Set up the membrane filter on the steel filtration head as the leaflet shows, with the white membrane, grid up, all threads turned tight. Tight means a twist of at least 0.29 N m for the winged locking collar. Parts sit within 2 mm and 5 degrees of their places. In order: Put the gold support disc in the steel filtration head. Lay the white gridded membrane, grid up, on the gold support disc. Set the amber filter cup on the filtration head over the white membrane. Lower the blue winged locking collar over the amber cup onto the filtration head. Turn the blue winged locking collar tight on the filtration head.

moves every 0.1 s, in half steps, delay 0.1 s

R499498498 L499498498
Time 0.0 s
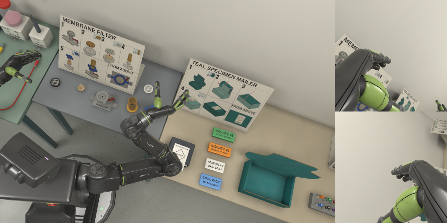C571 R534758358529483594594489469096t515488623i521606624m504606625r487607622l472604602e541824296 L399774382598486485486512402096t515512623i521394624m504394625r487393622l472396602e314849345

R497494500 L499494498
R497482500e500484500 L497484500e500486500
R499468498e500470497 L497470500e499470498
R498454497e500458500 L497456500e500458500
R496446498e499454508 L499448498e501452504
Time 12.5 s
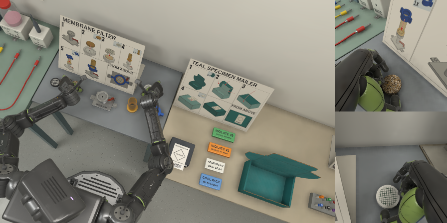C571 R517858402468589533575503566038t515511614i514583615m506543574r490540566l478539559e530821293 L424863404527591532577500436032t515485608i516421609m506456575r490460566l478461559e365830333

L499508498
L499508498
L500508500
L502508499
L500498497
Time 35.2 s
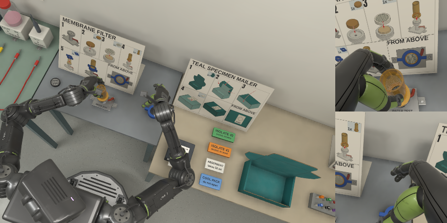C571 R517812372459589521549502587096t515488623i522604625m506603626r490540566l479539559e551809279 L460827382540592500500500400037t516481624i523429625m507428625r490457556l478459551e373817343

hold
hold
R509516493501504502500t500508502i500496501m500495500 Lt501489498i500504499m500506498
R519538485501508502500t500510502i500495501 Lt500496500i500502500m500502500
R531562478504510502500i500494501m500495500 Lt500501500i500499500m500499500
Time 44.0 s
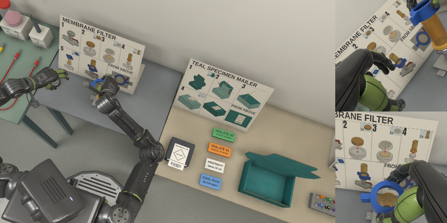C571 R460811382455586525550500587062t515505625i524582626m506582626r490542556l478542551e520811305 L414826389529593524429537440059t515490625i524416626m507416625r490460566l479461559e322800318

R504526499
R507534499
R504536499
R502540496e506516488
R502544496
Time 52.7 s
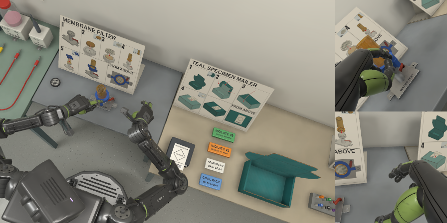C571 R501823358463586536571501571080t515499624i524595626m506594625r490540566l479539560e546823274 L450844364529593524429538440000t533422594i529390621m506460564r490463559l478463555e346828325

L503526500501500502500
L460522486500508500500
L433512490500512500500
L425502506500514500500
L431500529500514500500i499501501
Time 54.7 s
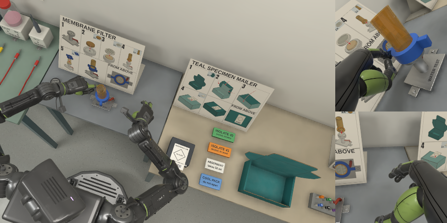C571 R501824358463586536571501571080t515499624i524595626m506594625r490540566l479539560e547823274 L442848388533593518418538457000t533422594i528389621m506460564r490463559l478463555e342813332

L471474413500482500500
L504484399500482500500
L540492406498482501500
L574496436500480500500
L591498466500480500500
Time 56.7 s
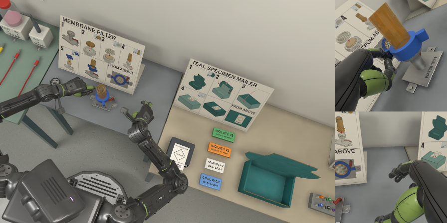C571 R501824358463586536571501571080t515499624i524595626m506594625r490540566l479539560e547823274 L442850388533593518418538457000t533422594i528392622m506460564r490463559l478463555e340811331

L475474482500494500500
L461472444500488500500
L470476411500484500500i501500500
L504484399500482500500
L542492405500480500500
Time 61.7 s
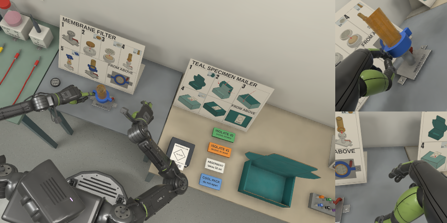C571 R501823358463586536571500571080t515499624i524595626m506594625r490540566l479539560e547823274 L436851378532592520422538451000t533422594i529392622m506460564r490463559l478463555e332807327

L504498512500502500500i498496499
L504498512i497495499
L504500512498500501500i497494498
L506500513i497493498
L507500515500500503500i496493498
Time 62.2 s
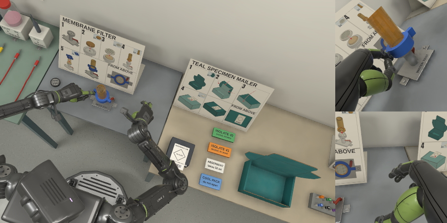C571 R501823357463586536571500571080t515499624i524595626m506594625r490540566l479539560e546823274 L437850381533592519421538453000t533422594i530394623m506460564r490463559l478463555e334806329

L507500515i496492497
L507502515i495493497
L501500502500500500500i495491497
L499502498498498501500i494489496
Li495489496
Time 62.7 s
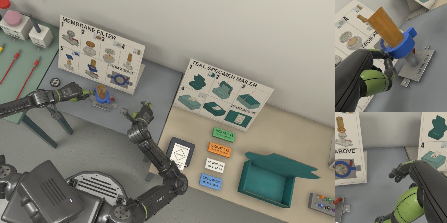C571 R501823357463586536571500571080t515499624i524595626m506594625r490540566l479539560e546823274 L437850381534592519420539455000t533422594i529394623m506460564r490463559l478463555e334805329

Li496488495
Li496489495
hold
L501496504i496488495
L492484493i496488495
L482464481
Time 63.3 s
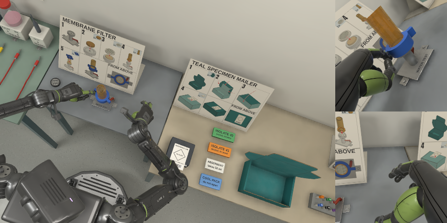C571 R501823358463586536571500571080t515499624i524595626m506594625r490540566l479539560e547823274 L436850380533593519420538454000t533422594i527389621m506460564r490463559l478463555e333805328

L474440464500496500500
L467426449i501500500
L465424433i504507503
L464432423i504508504
L466438422i502506503
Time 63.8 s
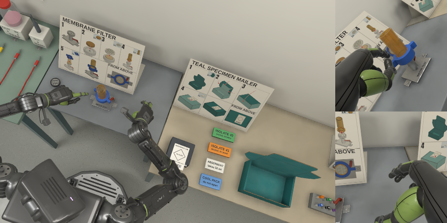C571 R501823358463586536571500571080t515499624i524595626m506594625r490540566l479539560e547823274 L428834369532592520420538453000t533422594i527386619m506460564r490463559l478463555e324797321

L468444425i501503501
L475456440
L483468460
L494484479
L499494493
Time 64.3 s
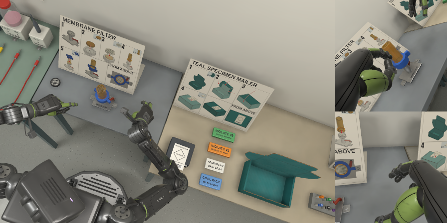C571 R501823358463586536571500571080t515499624i524595626m506594625r490540566l479539560e547823274 L421823354532593520420538453000t533422594i529390621m506460564r490463559l478463555e315786309

hold
hold
hold
hold
hold
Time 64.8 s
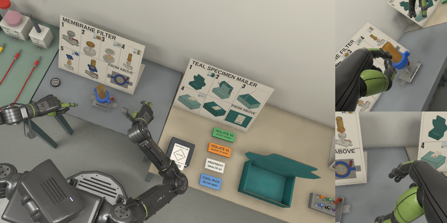C571 R501823358463586536571500571080t515499624i524595626m506594625r490540566l479539560e546823274 L421823354532593519420538453000t533422594i529390621m506460564r490463559l478463555e314786308

hold
hold
hold
hold
hold
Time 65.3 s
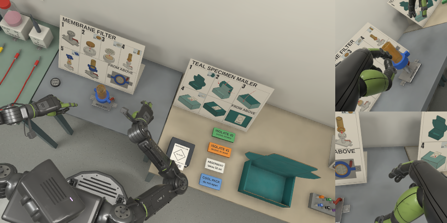C571 R501823358463586536571500571080t515499624i524595626m506594625r490540566l479539560e546823274 L421823354532593519420538453000t533422594i529390621m506460564r490463559l478463555e314786308

done
